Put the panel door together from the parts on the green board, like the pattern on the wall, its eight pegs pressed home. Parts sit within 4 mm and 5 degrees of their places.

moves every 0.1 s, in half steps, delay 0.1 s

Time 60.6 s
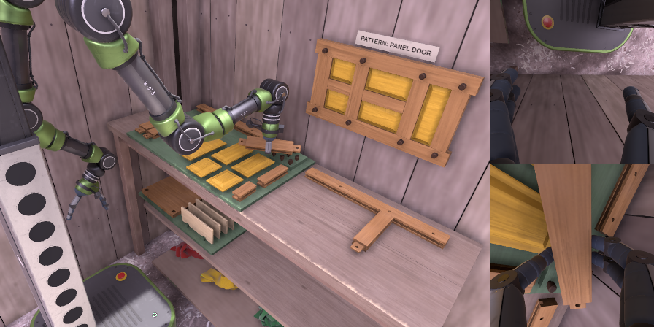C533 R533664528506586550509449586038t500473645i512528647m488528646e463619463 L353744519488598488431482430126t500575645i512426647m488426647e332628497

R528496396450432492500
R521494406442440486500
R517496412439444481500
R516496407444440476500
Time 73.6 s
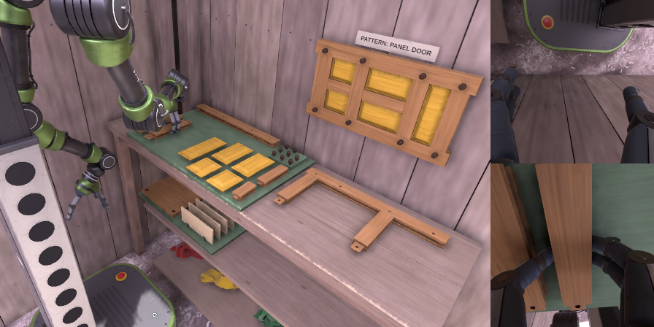C533 R429678582501600498572498431037t500473645i512527646m488527646e432617485 L353744519488598488431483430126t500575645i512426647m488426647e332628497

R504454493500496500500
R514438487500492500500
R535432476500480500500
R560436465500466500500
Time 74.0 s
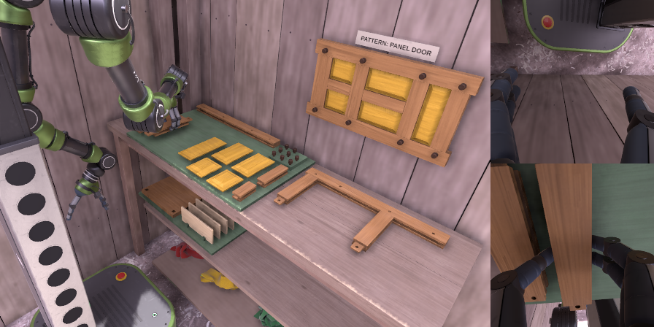C533 R430673582502600498574498432037t500473645i512527646m488527646e432617484 L353744519488598488431483430126t500575645i512426647m488426647e332628497

R595450457500448502500
R624468456501436502500
R645482461499428498500
R651492465495428486500
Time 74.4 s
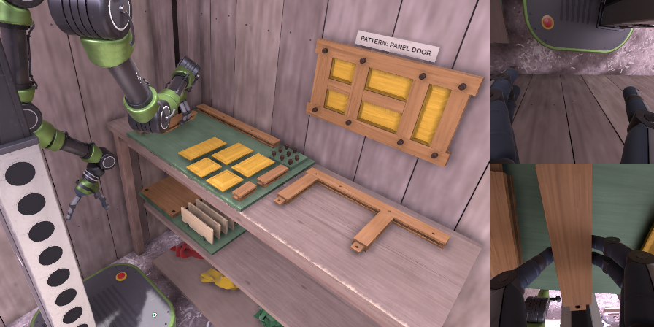C533 R440665577502600499585498447037t500473645i512527646m488527646e438617484 L353744519488598488431483430126t500575645i512426647m488426647e332628497

R641494471492432467500
R626496471491438451500
R619498469496440441500
R620498463500438440500
